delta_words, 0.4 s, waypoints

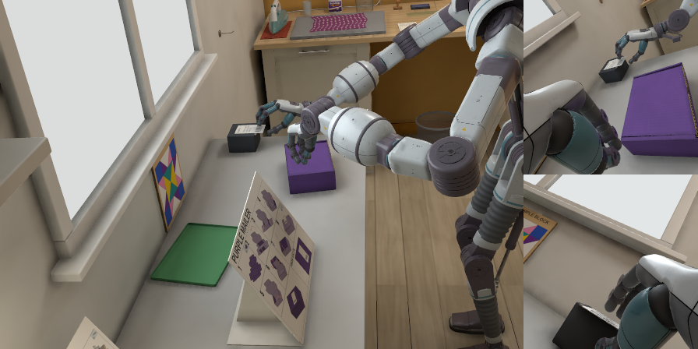R -103 1043 2284, -81 57 -16, -56 -82 -11, 40, tips 21 28 153, 30 88 155, 6 88 154. L 26 948 1802, -7 99 12, 52 14 -85, 0, tips 21 -49 153, 30 -64 155, 6 -63 154. Base. Camera 1941, -6 48 87, 99 11 0

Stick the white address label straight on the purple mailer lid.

R left 21 down 3 near 4 tipaway 0t500500500i500500500m500501500 L away 1 cw 1t500498499i500503499m500501500 B500500500
